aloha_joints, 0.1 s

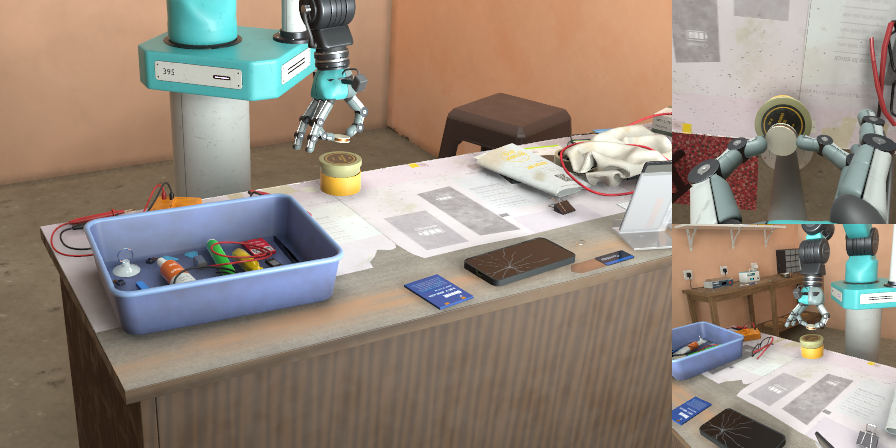R joints -53 46 112 -1 12 89, 314 398 834, 10 15 -98, 81 -59 -1, 26, tips 0 -24 108, 19 76 116, 0 18 109, -19 76 115. Camera 1817 883 1392, -87 -28 -41, -32 95 2
[-0.929, 0.795, 1.951, -0.009, 0.213, 1.558, 0.25, 0.000, -0.024, 0.108, 0.019, 0.076, 0.116, 0.000, 0.018, 0.109, -0.019, 0.076, 0.115]

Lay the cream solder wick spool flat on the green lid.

[-0.926, 0.839, 1.947, -0.010, 0.174, 1.555, 0.11, 0.000, -0.021, 0.107, 0.019, 0.076, 0.116, 0.000, 0.014, 0.107, -0.019, 0.076, 0.115]
